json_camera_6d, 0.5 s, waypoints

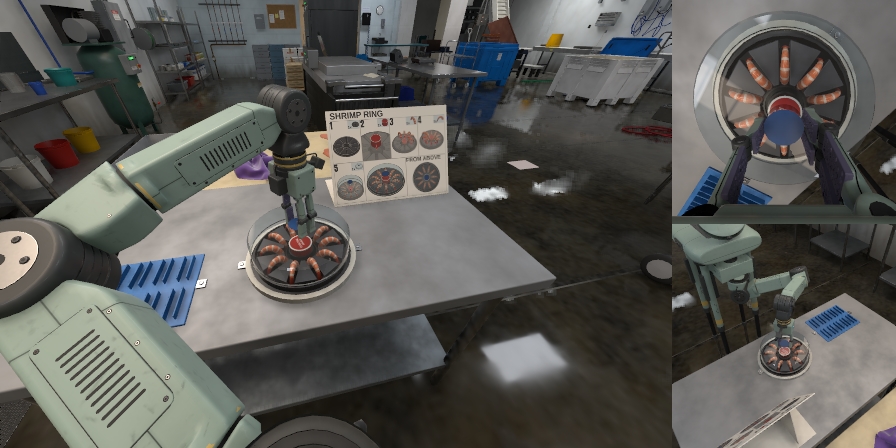R -89 -3 558, 0 78 63, 74 43 -52, 46. Base. Camera 1313, 0 -78 -63
{"arm": {"position": [-0.089, -0.003, 0.558], "rotation": [0.670, -0.465, 0.578, 0.742, 0.425, -0.518], "gripper": 0.046}, "base": [0.000, 0.000, 0.000]}

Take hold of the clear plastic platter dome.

{"arm": {"position": [-0.089, 0.007, 0.565], "rotation": [0.670, -0.467, 0.577, 0.743, 0.424, -0.518], "gripper": 0.033}, "base": [0.000, 0.000, 0.000]}
